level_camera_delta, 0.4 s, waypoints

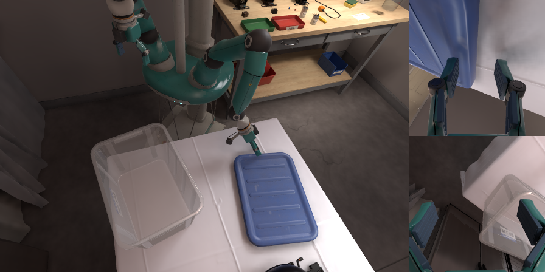R -222 505 671, 0 100 0, 89 0 -46, 96. L 303 899 547, 53 79 -29, -9 39 91, 46. Camera 934, 5 82 57, 100 -6 0

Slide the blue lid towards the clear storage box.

R500500500 L500484500500500500500
